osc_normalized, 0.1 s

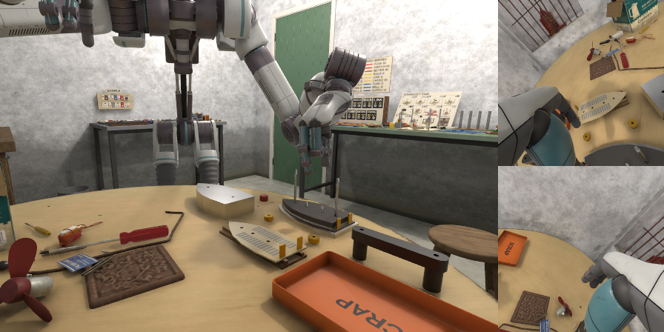R 613 -212 423, 0 0 -100, 100 0 0, 119, tips 21 -14 152, 30 130 154, 6 130 155. L 628 271 156, 3 4 -100, -62 78 2, 47, tips 21 -12 153, 22 -104 155, 9 -54 93. Base. Camera 1236 -54 291, -95 25 -21, 25 97 0

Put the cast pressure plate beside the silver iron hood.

[0.000, 0.000, 0.000, 0.000, 0.000, 0.000, -1.00, 0.000, 0.000, 0.000, 0.000, 0.000, 0.000, 0.000, 0.000, 0.000, -0.039, 0.021, -0.004, -0.012, 0.007, -0.084, 0.21, 0.000, 0.000, 0.000, 0.000, 0.000, 0.000, 0.000, 0.000, 0.000, 0.000, 0.000, 0.000]
